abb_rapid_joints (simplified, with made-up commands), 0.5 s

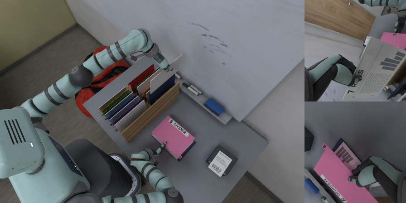R joints 66 51 -104 117 24 -90 -41, 481 -190 818, 100 2 -3, -3 -7 -100, 0, tips 14 34 104, 18 43 106, 5 42 105. L joints 109 17 -56 17 130 -85 -52, 685 -3 1158, 40 0 -92, 1 100 0, 0, tips 13 -33 104, 17 -44 105, 3 -45 104. Torso joints 252. Base. Camera 308 -381 1872, 26 37 -89, 73 -68 -8
T_ROB_R: MoveAbsJ [66.1,51.2,-103.7,116.9,24.5,-89.6,-41.2], v10, fine, tool0;
T_ROB_R: g_MoveTo 0.0;
T_ROB_R: Set_thumb [14.3,34.2,103.6];
T_ROB_R: Set_index [18.3,42.6,105.7];
T_ROB_R: Set_middle [4.9,42.2,104.9];
T_ROB_L: MoveAbsJ [108.9,17.1,-56.3,17.2,129.8,-85.4,-51.7], v10, fine, tool0;
T_ROB_L: g_MoveTo 0.0;
T_ROB_L: Set_thumb [13.0,-32.8,103.7];
T_ROB_L: Set_index [17.5,-44.0,104.6];
T_ROB_L: Set_middle [3.5,-45.3,104.2];
Set_torso [251.5];
Set_base [0.0,0.0,0.0];

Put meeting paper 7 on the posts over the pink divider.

T_ROB_R: MoveAbsJ [66.6,50.8,-103.8,116.8,26.9,-90.4,-42.5], v20, fine, tool0;
T_ROB_R: Set_thumb [19.2,63.5,86.0];
T_ROB_R: Set_index [15.2,22.7,95.4];
T_ROB_R: Set_middle [4.1,32.0,98.8];
T_ROB_L: MoveAbsJ [110.6,25.7,-65.5,37.3,129.7,-76.7,-33.9], v200, fine, tool0;
T_ROB_L: Set_thumb [14.5,-48.1,97.3];
T_ROB_L: Set_index [16.8,-34.3,100.1];
T_ROB_L: Set_middle [3.8,-40.7,102.0];
Set_torso [249.1];
